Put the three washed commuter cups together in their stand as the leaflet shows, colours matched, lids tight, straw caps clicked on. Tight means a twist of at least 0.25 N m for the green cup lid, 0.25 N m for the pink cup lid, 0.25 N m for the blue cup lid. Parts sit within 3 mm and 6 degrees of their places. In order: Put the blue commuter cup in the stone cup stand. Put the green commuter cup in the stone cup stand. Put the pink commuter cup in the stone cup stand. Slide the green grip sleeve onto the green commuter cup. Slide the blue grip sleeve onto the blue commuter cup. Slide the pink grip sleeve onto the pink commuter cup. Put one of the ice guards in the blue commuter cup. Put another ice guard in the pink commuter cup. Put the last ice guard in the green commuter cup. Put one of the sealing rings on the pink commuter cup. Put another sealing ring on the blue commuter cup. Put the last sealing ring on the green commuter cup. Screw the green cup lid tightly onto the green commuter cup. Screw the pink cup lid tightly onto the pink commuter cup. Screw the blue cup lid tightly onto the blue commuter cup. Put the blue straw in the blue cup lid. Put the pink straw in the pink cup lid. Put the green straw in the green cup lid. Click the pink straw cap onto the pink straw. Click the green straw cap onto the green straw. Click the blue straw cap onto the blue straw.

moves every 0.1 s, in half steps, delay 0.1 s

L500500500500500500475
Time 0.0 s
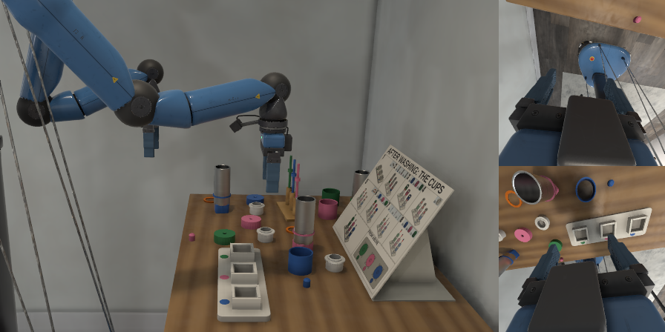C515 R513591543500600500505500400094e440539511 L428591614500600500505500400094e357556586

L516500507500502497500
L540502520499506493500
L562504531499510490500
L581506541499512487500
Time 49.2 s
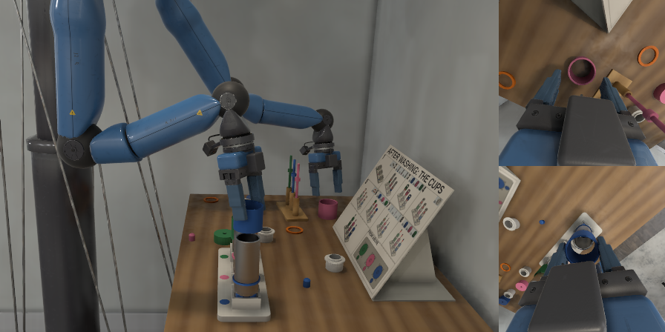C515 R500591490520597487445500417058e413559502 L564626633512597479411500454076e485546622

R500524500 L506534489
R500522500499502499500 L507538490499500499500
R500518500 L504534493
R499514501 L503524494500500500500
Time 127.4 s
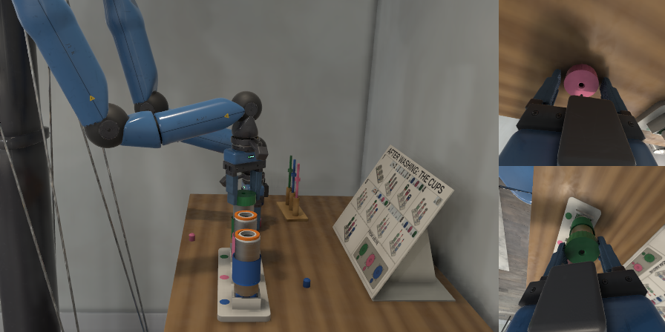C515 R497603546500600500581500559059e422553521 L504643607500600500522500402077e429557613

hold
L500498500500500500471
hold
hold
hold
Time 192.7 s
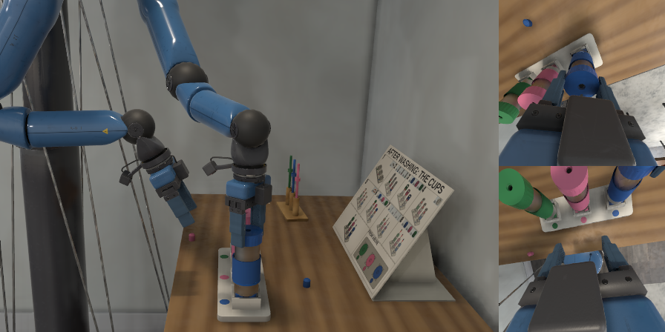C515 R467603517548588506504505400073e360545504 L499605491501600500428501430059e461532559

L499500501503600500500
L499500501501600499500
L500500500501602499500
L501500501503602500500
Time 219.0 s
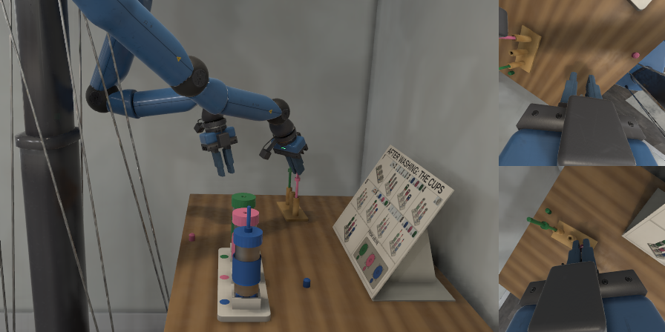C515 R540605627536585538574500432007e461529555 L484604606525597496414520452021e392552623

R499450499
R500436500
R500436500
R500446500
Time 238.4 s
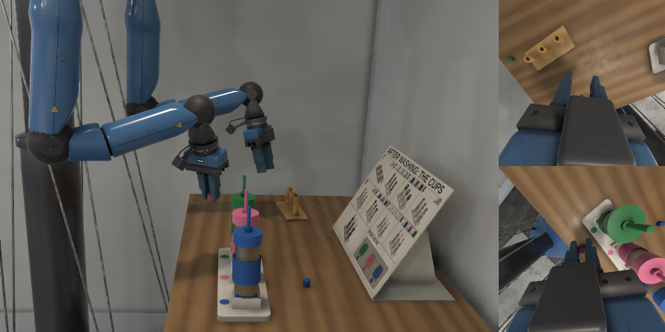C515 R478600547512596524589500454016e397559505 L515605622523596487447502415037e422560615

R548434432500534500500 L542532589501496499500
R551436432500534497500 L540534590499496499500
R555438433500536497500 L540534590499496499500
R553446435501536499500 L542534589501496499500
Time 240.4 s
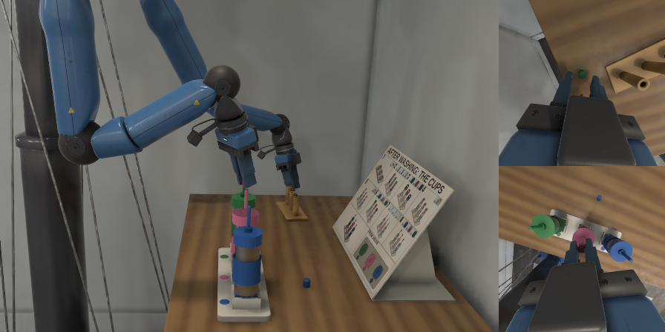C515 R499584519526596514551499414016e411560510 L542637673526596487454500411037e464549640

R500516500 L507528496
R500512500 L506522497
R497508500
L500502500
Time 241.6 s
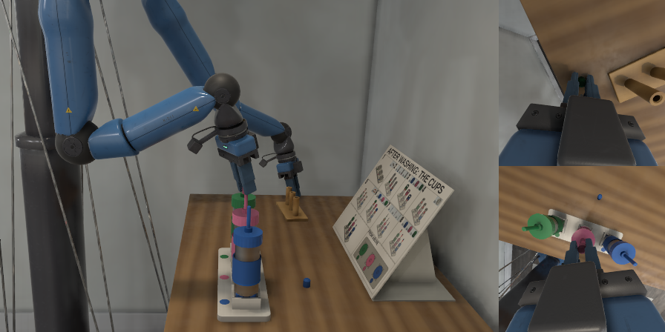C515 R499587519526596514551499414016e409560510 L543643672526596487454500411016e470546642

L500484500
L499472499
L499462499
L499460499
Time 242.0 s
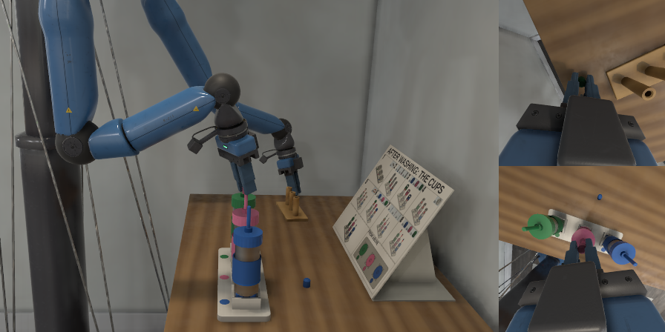C515 R499587519526596514551499414016e409560510 L543638672526596487454500411016e468547641

L500474500
hold
hold
hold
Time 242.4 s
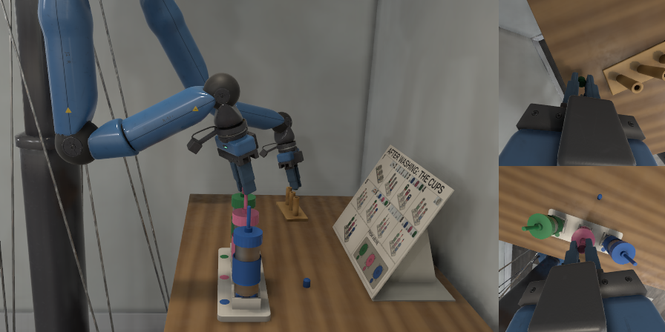C515 R499587519526596514551499414016e409560510 L543634672526596487454500411016e465549639

hold
R500504500
R499508499
R499510499
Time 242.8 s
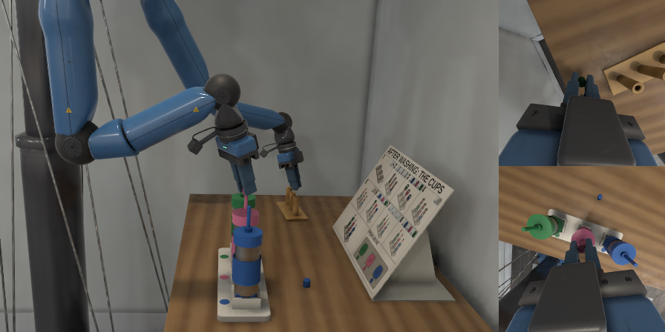C515 R499587519526596514551499414016e409560510 L543634672526596487454500411016e465549639

R499514499
L500500500
R500510500
R500504500
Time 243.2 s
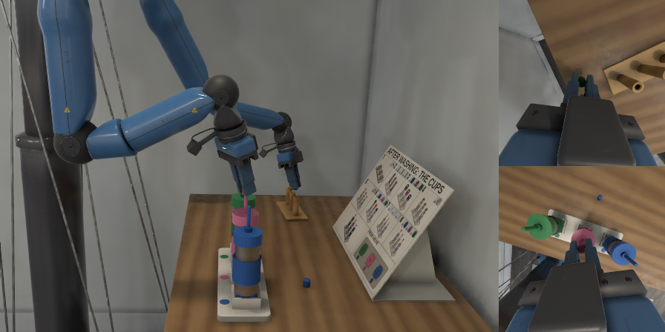C515 R499588519526595515551499414016e409560510 L543634672526595487454500411016e465549639

R499496499
R500486500
R500480500
R499486501
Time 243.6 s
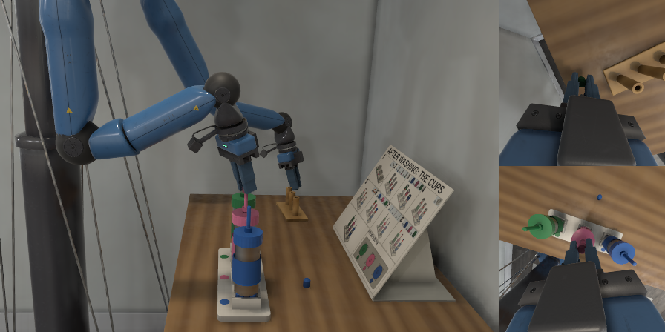C515 R499585519526596515551499414016e410560510 L543634672526596487454500411016e465549639

hold
hold
hold
R500510497
R499518499500500500515
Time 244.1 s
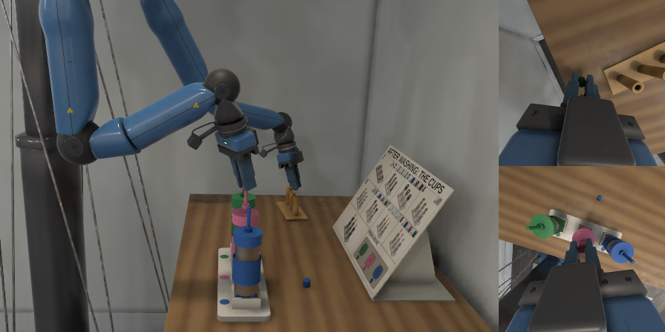C515 R499585519526596514551499414016e410560510 L543634672526596487454500411016e465549639

R499512501500500500514
R500504500
hold
hold
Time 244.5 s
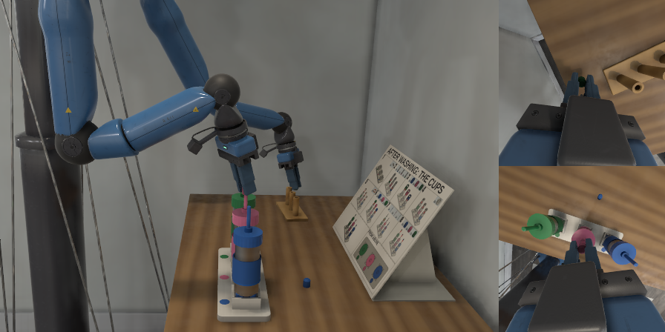C515 R499588519526596514551499414024e409560510 L543634672526596487454500411016e465549639

hold
R499494499 L499496496
R493472496500498500500 L491482483
R493452496501496501500 L483464466
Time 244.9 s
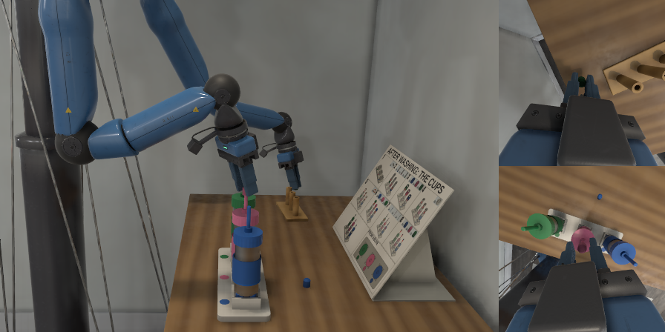C515 R499587519525596514551499414030e409560510 L543634671526596487454500411016e464549639

R521462513501486504500 L474448449500502500500
R557488528501476504500 L470442434
R576524522501472504500 L470444425
R578556509500470506500 L470448420
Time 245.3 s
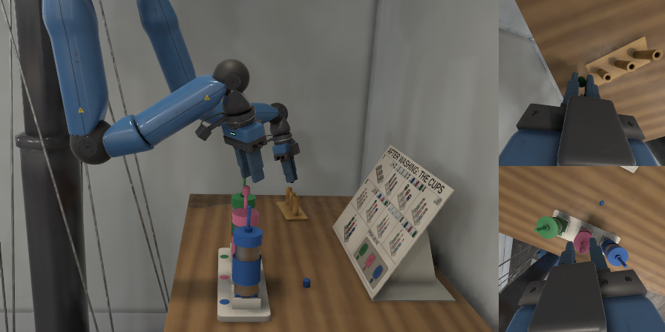C515 R506581522521596518562501422030e424559510 L537622659526596487454501411016e450557627

R572574495499470504500 L468452415
R564580484499472501507 L467454411
R556584480500474500500 L467458408497502500500
R552588478499474499500 L467460405
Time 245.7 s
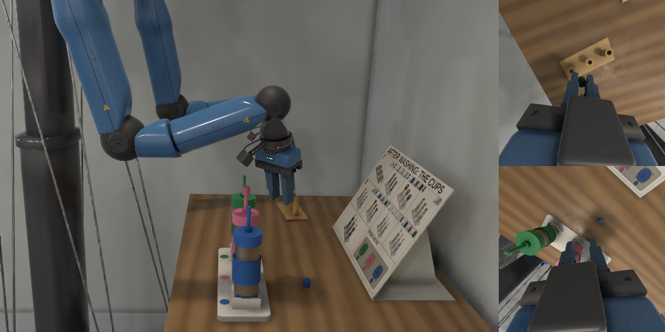C515 R520595521514597521576503436030e434556510 L531612643526596487454501411016e441559621

R548592477500474497500 L470462405500502500500
R542594474501476496500 L471464407
R531594477503480494500 L471464407497502500500
R520588483501484493500 L470464405
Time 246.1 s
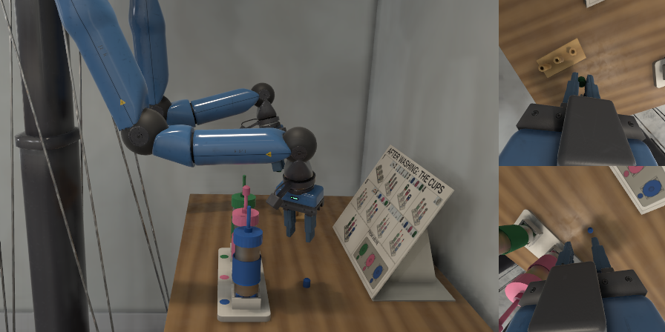C515 R532618515510596525589503454037e448551507 L523603620526596487453501412016e428560616

R510572493501488493500 L468464407
R504554501501492493500 L468464407499502501500
R501530501 L470464405
R500508500 L470464405
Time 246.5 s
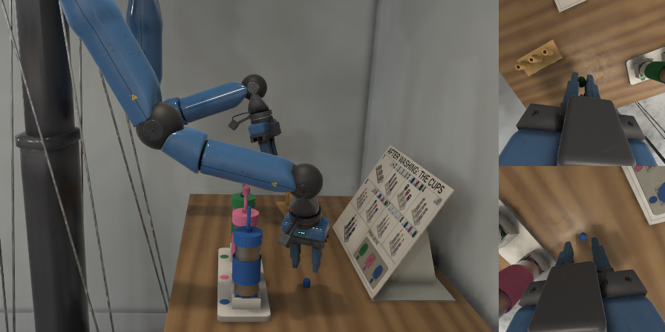C515 R534633514511595528592500462037e453549506 L516594599526596487452501412016e424560617

R500500500500500500500 L468466404497502500500
L468466404
L470466405500502500500
L468468404
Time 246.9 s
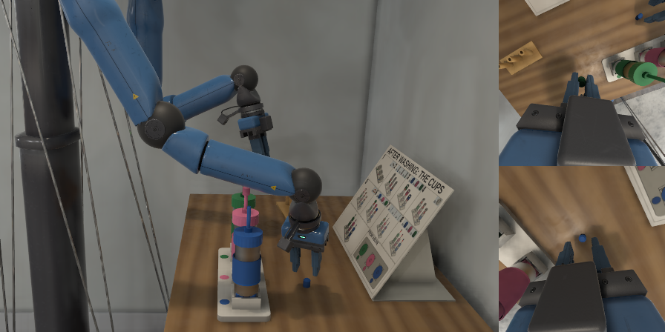C515 R534633514511595528592500462037e453549506 L509587578526596486451501413016e426560617

L470468403499502501500
L470470403
L471474407497502500500
L471482415
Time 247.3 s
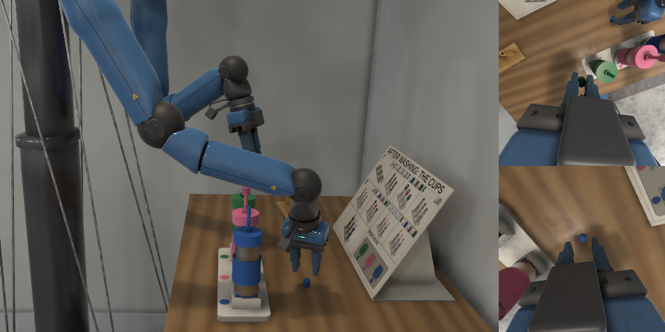C515 R534633514511595527592500462037e453549506 L503581560526596486451501413016e432560614

L480500438499502501500
L488516460
L494514480
hold
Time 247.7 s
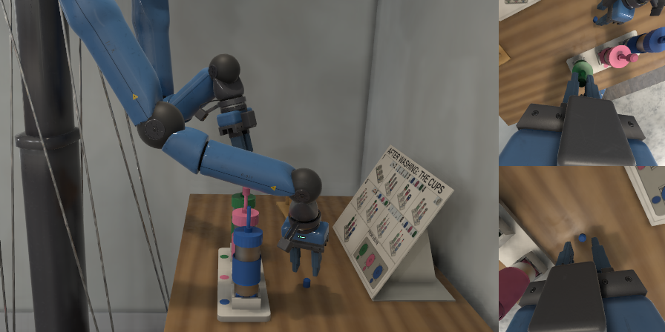C515 R534633514511595528592500462037e453549506 L498581546525596486450500413016e435559609

hold
hold
R501512501 L500510500
R503526506 L500520500501502499500
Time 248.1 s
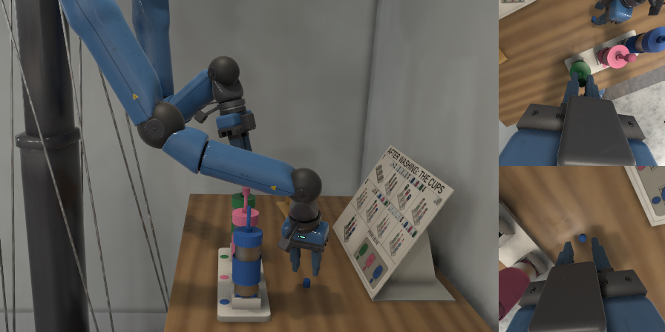C515 R534633514512595527592500461037e454548506 L498581545525596485450500414016e435559609

R504532510 L499522501
R506532511 L499518501
R506528508 L500514500
R503520506 L500512500
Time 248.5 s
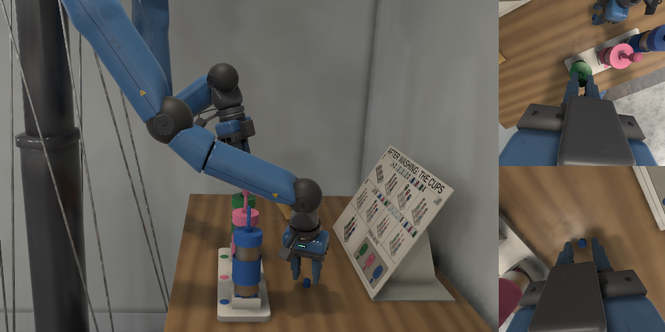C515 R535640516511595528592500462037e458545506 L498585546526596485449501414016e434559610

R500510503 L500508500
hold
hold
R500498500500500500471
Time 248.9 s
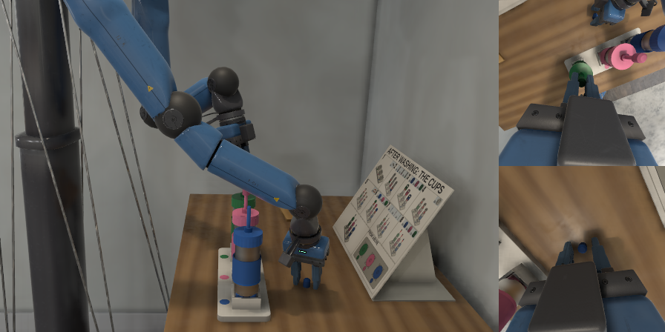C515 R536642517511595528592500462037e462543506 L498587546526595485449501414016e434560611

hold
hold
hold
hold
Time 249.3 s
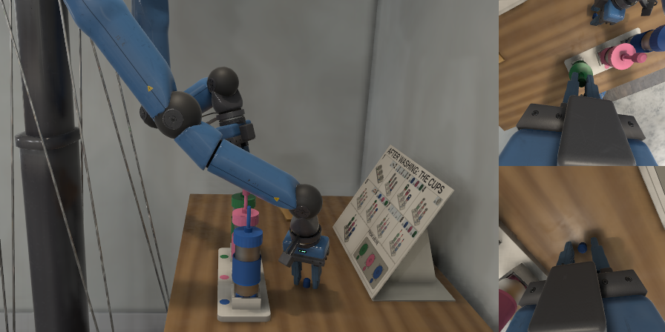C515 R536642517511595528592500462020e462543506 L498587546526595485449501414016e434560611

hold
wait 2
R500498500
R500486500
R499472499
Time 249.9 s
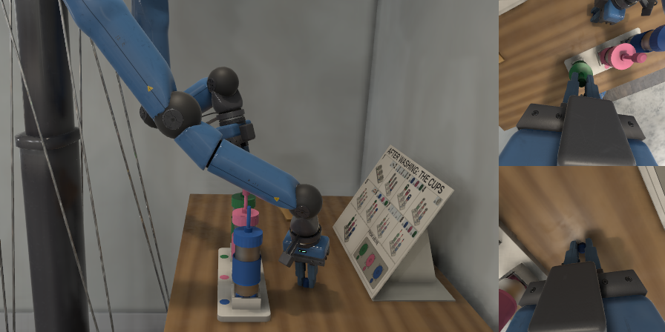C515 R536642517511595528592500462016e460544506 L498587546526595485449501414016e434560611

R499462499
R499460501
R499474501
hold
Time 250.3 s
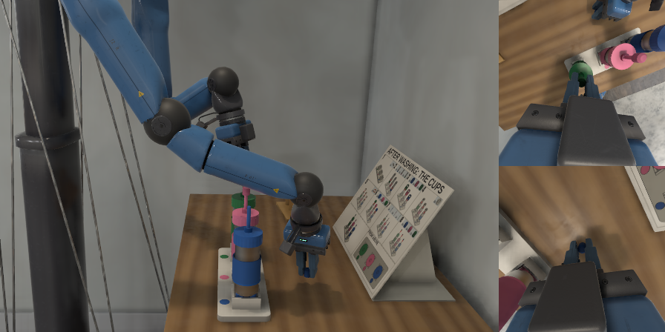C515 R536634517512595527592500461016e455548507 L498587546526595485449501414016e434560611

hold
hold
R500498500
hold
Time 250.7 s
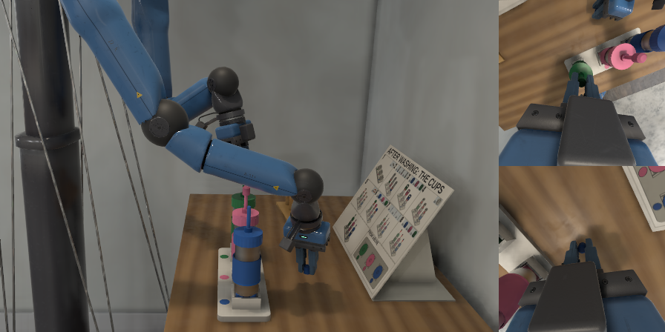C515 R536634517511595528592500462016e455548507 L498587546526595485449501414016e434560611

L497502500
L500506500
L500510500
L500514500
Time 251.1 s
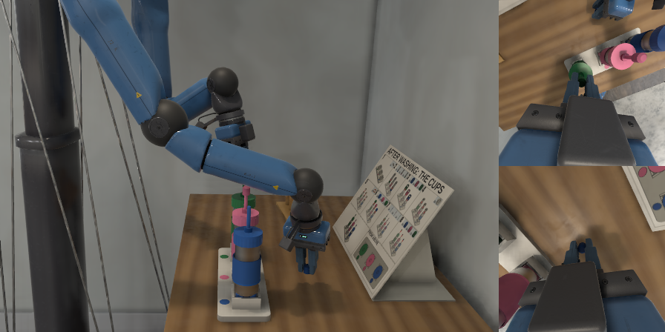C515 R535634517511595528592500462016e455548507 L498588545526595485449501414016e434560611

L499516501
hold
L500510500
L500502500
